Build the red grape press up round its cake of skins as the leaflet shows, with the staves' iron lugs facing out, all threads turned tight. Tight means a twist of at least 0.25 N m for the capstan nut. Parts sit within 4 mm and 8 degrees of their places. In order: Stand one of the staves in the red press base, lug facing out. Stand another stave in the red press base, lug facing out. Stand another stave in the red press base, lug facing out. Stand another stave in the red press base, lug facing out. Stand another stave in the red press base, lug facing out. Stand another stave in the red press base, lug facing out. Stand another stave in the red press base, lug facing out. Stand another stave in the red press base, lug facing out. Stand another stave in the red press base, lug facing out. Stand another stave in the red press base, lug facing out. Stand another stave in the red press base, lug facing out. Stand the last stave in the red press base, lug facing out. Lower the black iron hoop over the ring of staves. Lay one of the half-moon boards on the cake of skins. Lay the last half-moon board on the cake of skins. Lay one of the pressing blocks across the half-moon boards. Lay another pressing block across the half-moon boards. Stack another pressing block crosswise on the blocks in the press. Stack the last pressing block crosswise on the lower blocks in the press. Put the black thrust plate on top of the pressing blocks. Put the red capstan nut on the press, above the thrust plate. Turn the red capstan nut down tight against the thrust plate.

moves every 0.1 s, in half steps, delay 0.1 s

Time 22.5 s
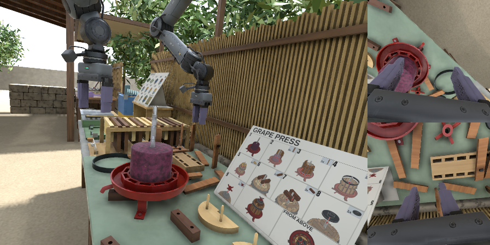C510 R525538482501600500445500584040e469432533 L437522410500600500415500552094e465421349

R581510560498468500500e578516550
R581510562498470500500e586514549
R564508549498478502500e567510533
R541504531498486502500e543508517
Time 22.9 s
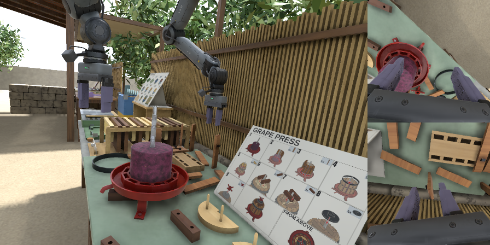C510 R543540495501600500428501569040e484435542 L437522410500600500415500552094e465421349

R519502513e521504508
R506502504500498500500
hold
hold
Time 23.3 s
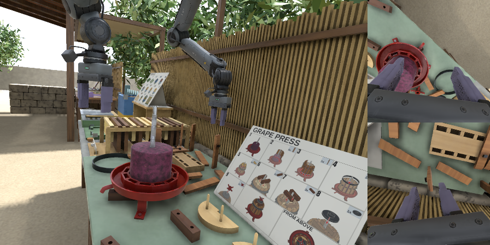C510 R547541498500600499424501566040e490436545 L437522410500600500415500552094e465421349

hold
hold
R506508506e515500507
R513520513e531500514
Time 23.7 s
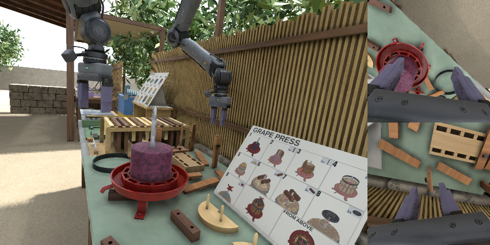C510 R547541498500600499425501566040e490436544 L437522410500600500415500552094e465421349

R515536515502498500500e543504513
R509550511e547508508
R504556506e546510504
R502554502e544512499
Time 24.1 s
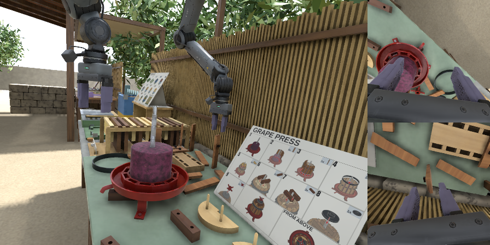C510 R549550501500600500424500565040e499437547 L437522410500600500415500552094e465421349

R502542500e534510495
R500526500e520506496
R498512500
R500504500
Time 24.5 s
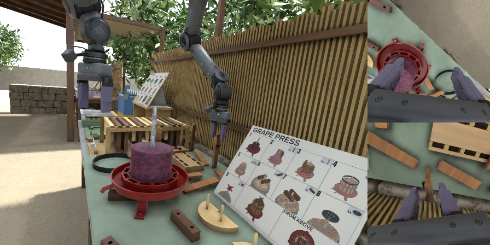C510 R550558501500600500424500565040e506440546 L437522410500600500415500552094e465421349

hold
hold
R500500500500500500460
hold
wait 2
